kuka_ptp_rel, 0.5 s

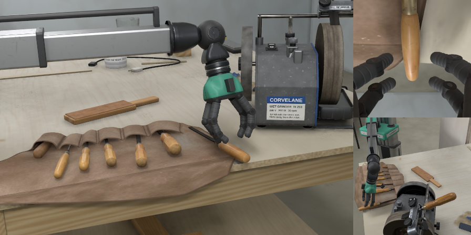R joints -40 266 266 -19 -83 -11, 902 608 59, 30 -17 -94, 61 79 6, 46, tips 18 -31 146, 18 31 146, -18 30 146, -18 -31 146. Torso joints 820. Camera 1333 -482 506, -45 83 -32, 89 46 -3

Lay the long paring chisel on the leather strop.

PTP_REL {A1 0.02, A2 -0.1, A3 -0.1, A4 0.06, A5 0.00, A6 -0.01}
GRIP(46.2)
SET_torso({t1 -32.8})
